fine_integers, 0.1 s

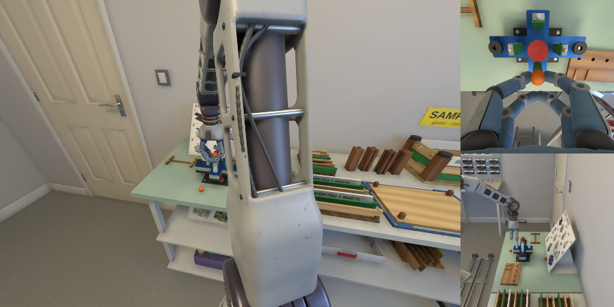R 694 -287 152, 0 0 -100, -88 -47 0, 14, tips 19 -13 146, 18 16 146, -18 5 143, -18 -5 143. Base. Head -52 31. Camera 295 119 511, 52 -68 -51, -79 -61 0
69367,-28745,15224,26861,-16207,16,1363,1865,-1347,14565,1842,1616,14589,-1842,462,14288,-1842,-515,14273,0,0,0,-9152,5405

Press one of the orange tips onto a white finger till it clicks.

69368,-28742,15299,26862,-16206,19,40,1855,1096,13296,1842,-2027,12587,-1842,-2127,12671,-1842,1999,12743,4,2,4,-9147,5407
